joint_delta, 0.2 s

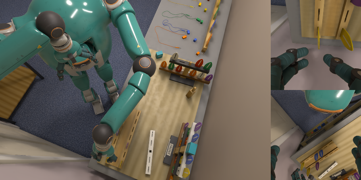R joints 123 45 -60 118 124 -97 4, 263 -16 380, 0 0 -100, -19 98 0, 126, tips 0 -75 146, 12 74 147, -12 74 147. L joints 96 22 -74 63 -100 67 108, 598 -74 135, 25 -24 -94, 68 73 0, 26, tips 0 22 145, 12 -21 147, -12 -21 147. Torso joints 469. Base. Camera 664 57 985, -34 15 -93, 41 91 -1

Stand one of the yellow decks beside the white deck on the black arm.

L480493491489489480493490t500495500i500505500m500505500
